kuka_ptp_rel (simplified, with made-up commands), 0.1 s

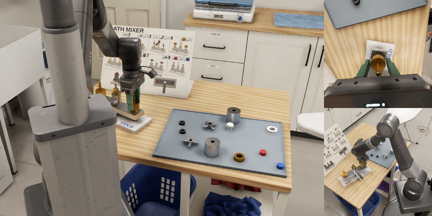R joints 33 39 94 0 47 104, 412 -311 89, 0 0 -100, -68 73 0, 48. Torso joints 481. Base. Camera -660 67 737, 78 -36 -51, -42 -91 0

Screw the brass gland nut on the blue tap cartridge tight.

PTP_REL {A1 0.01, A2 -0.08, A3 0.19, A4 0.04, A5 -0.12, A6 -11.90}
